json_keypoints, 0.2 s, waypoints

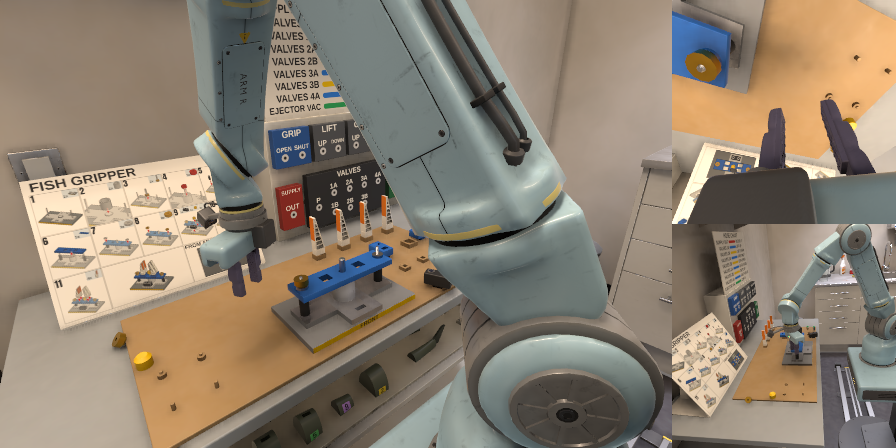R 449 83 135, 0 -1 -100, -53 85 0, 32. Base. Camera -29 252 410, 76 -53 -37, -59 -80 -6
{"arm": {"points": [449.0, 84.0, 255.3, 462.5, 61.1, 135.4, 434.8, 105.4, 135.2]}, "base": [0.0, 0.0, 0.000]}

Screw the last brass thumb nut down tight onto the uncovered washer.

{"arm": {"points": [458.2, 101.6, 255.1, 478.8, 74.0, 136.3, 436.2, 116.6, 134.3]}}
